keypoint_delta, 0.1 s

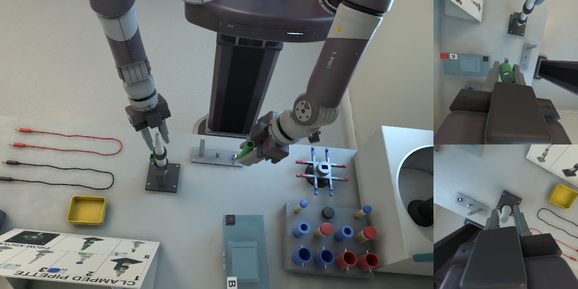R -95 799 441, 20 93 -32, -85 0 -53, 34. L 126 702 362, -43 90 3, 8 0 100, 29. Base. Camera 1809, 7 88 48, 100 -8 0

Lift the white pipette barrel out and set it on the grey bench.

R500499500500500500500500500 L500500500498500471502500529 B500500500
